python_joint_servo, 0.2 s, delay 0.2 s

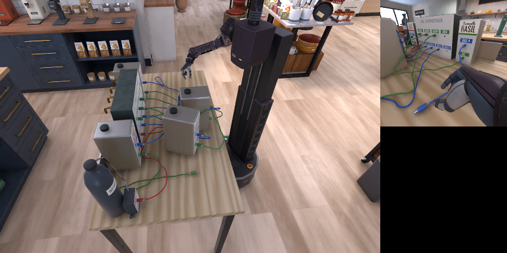R joints -45 40 33 99 107 -52 -27, 258 -361 971, 7 64 -76, 100 -9 2, 15, tips 13 20 105, 13 59 106, 5 36 62, -8 34 55, -17 33 50. Torso joints 851. Base. Camera 894 854 1830, -33 -62 -71, -88 48 0
arm.servo_j([-0.793, 0.690, 0.577, 1.728, 1.868, -0.914, -0.470])
arm.gripper.move(0.015)
arm.move_thumb(0.013, 0.020, 0.105)
arm.move_index(0.013, 0.059, 0.106)
arm.move_middle(0.005, 0.036, 0.062)
arm.move_ring(-0.008, 0.034, 0.055)
arm.move_little(-0.017, 0.033, 0.050)
torso.move(0.851)
base.move(0.000, 0.000, 0.000)

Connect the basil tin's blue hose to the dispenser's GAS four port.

arm.servo_j([-0.579, 0.806, 0.249, 1.579, 2.000, -0.967, -0.688])
arm.move_little(-0.018, 0.033, 0.049)
